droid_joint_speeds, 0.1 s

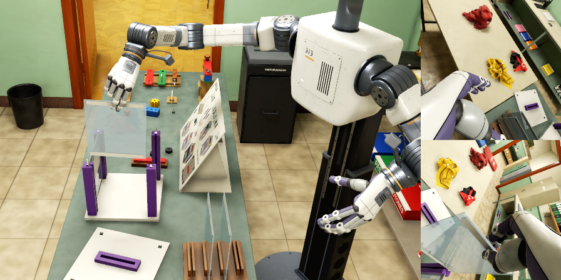R joints 74 48 -58 88 75 -60 -31, 688 -237 433, 41 -14 -90, 51 85 10, 0, tips 15 39 124, 23 51 125, 6 51 125, -10 42 56, -22 42 51. L joints -16 48 46 128 78 -80 79, 428 381 422, 36 -79 -49, -72 -57 39, 96, tips 15 12 123, 21 -106 124, 4 -106 125, -13 -107 122, -28 -104 102. Torso joints 861. Base. Camera 1145 944 1134, -47 -70 -54, -85 53 5

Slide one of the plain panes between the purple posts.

[0.00, 0.00, 0.00, 0.00, 0.00, 0.00, 0.00, 1.00, 0.000, -0.004, 0.011, 0.000, 0.000, 0.000, 0.000, 0.000, 0.000, 0.000, 0.000, 0.000, 0.007, -0.016, 0.011, 0.00, 0.00, 0.00, 0.00, 0.00, 0.00, 0.00, 0.00, 0.000, 0.000, 0.000, 0.000, 0.000, 0.000, 0.000, 0.000, 0.000, 0.000, 0.000, 0.000, 0.000, 0.000, 0.000, 0.000, 0.000, 0.000, 0.00]
